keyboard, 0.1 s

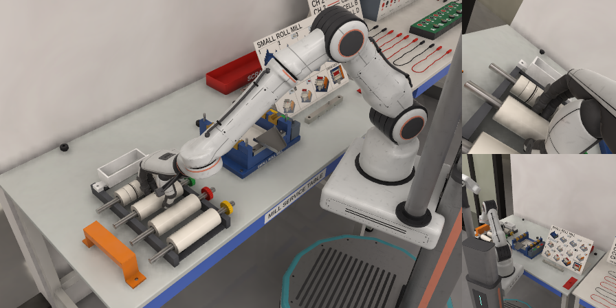R -207 915 947, -11 99 12, -70 -17 70, 43, tips 21 34 176, 33 99 178, 9 99 178, -14 58 83, -30 58 75. Base. Camera 1762, 0 63 78, 100 0 0

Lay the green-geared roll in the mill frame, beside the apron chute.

> d1 r9 x15
